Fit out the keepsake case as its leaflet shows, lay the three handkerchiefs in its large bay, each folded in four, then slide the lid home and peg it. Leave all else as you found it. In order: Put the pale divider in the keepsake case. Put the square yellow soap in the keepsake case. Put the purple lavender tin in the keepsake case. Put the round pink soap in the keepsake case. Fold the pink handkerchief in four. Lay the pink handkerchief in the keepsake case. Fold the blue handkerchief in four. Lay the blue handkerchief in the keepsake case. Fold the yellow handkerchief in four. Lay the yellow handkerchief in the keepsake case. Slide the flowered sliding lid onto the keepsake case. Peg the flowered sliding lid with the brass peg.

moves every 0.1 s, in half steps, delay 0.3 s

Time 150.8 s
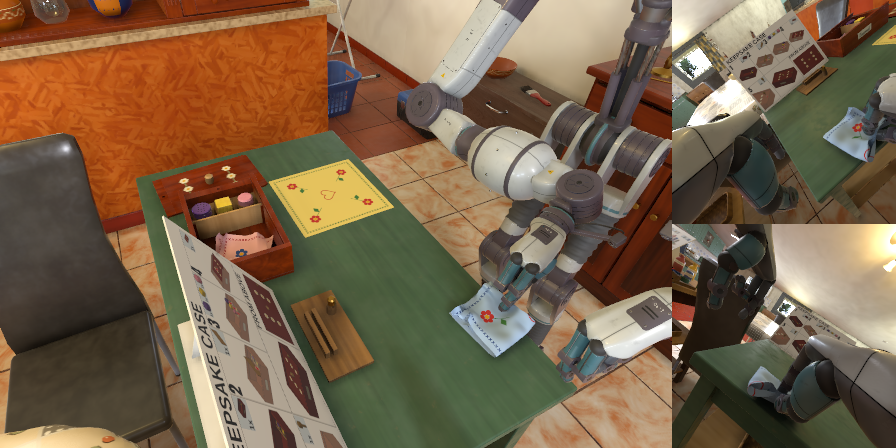C542 R582664376463588471430453446000t521545653i525564655m509556579e565633510 L598649333501600500596499528033t521479653i522405655m509446593e733610361

R436398492516500482500e454462470
R424406505513500485500e448460487
R407420525509500490500e442458514
R395434540506500493500e439458539
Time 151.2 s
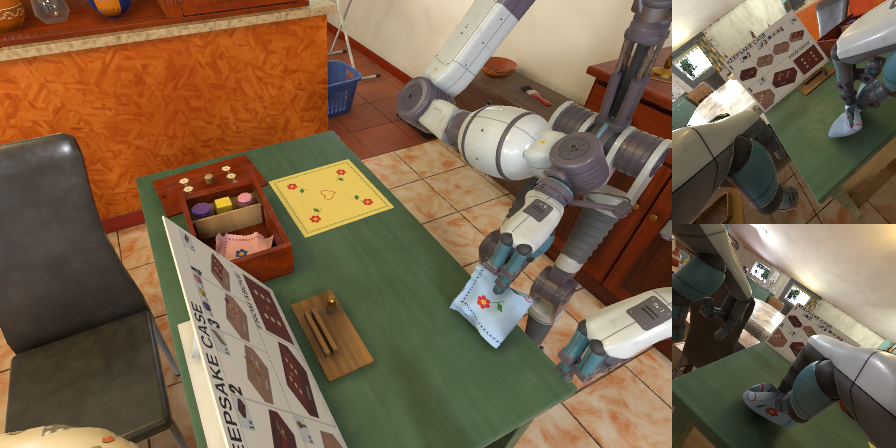C542 R573646373474595480426467442000t521545653i525564655m509556579e557628504 L598649333501600500596499528033t521479653i522405655m509446593e733610361

R388440549504502495500e440456556
R389446551503502497500e445456561
R387452551e448456564
R386460550502502499500e452456565
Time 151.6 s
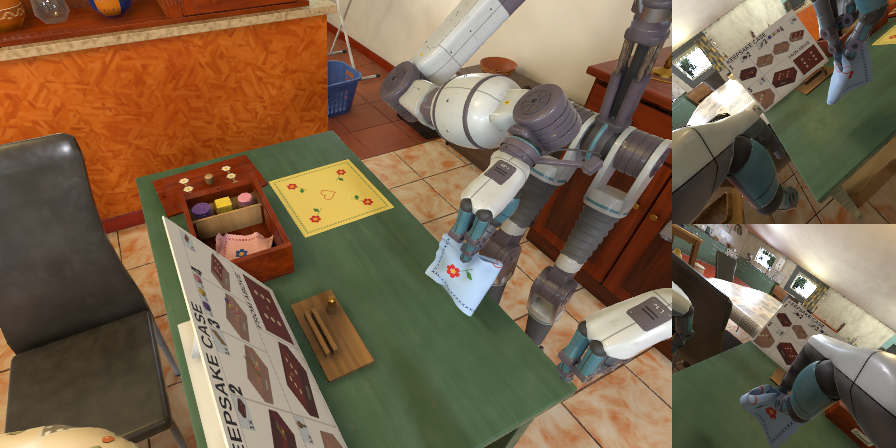C542 R554630379481597485424476440000t521545653i525564655m509556579e546620506 L598650333500600500596499528033t521479653i522405655m509446593e733610361

R383468545502504499500e459458563
R381474543501506498500e467460557
R381486538501508498500e472466552
R379496536500508500500e478470548
